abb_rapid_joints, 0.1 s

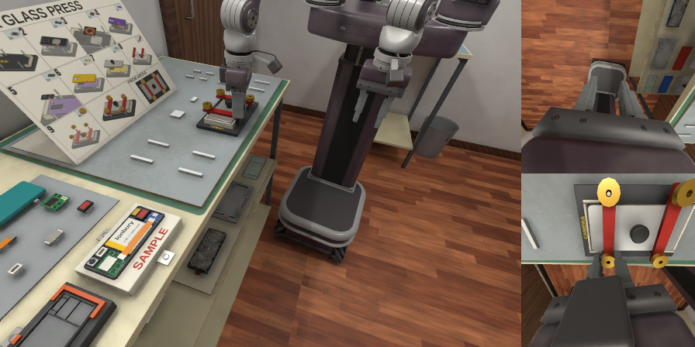R joints 10 38 34 81 0 27 61, 471 -263 903, 0 0 -100, -94 -33 0, 24. L joints -21 30 27 98 1 24 -160, 412 53 947, -1 -1 -100, 0 -100 1, 40. Torso joints 789. Base. Camera 1017 42 1253, -68 -28 -68, -43 90 6
T_ROB_R: MoveAbsJ [10.0,38.3,33.6,80.9,-0.4,26.8,61.2], vmax, fine, tool0;
T_ROB_R: g_MoveTo 24.2;
T_ROB_L: MoveAbsJ [-20.8,30.4,27.4,98.0,1.2,24.4,-160.3], vmax, fine, tool0;
T_ROB_L: g_MoveTo 39.8;
Set_torso [788.8];
Set_base [0.0,0.0,0.0];

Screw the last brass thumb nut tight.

T_ROB_R: MoveAbsJ [10.2,38.1,33.6,81.1,0.1,26.6,90.8], vmax, fine, tool0;
T_ROB_R: g_MoveTo 0.0;
Set_base [0.1,0.0,0.0];
